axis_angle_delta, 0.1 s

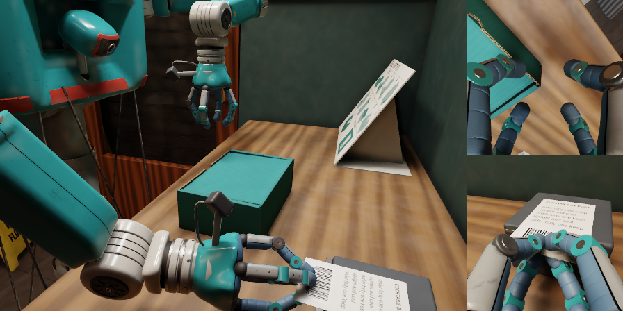R 640 -239 76, 93 34 -9, 18 -68 -71, 0, tips 0 -7 122, 7 0 122, 0 7 122, -7 0 121. L 356 98 154, 0 -1 -100, -100 -10 0, 48, tips 0 31 123, 31 0 123, 0 -31 123, -31 0 123. Base. Camera 676 -546 340, -36 87 -35, 92 38 1

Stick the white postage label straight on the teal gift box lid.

right position: -1.0 -0.1 0.6; thumb: 0.0 0.9 -0.6; index: -1.4 0.0 -0.9; middle: 0.0 -1.3 -0.8; ring: 1.1 0.0 -0.7
left position: 0.0 0.0 0.0; gripper: 4.9; thumb: 0.0 0.0 0.0; index: 0.0 0.0 0.0; middle: 0.0 0.0 0.0; ring: 0.0 0.0 0.0
